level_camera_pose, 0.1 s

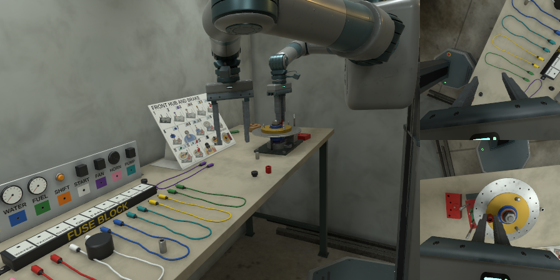R 305 267 1354, 0 100 0, -75 0 -66, 18. L 48 210 836, 0 100 0, -100 0 -1, 70. Base. Camera 394, -2 24 97, 100 9 0
R576567588500600500425500434018 L512552459500600500400500499070 B500500500

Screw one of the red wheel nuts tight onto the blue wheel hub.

R576567589500600500418500443000 L512553459
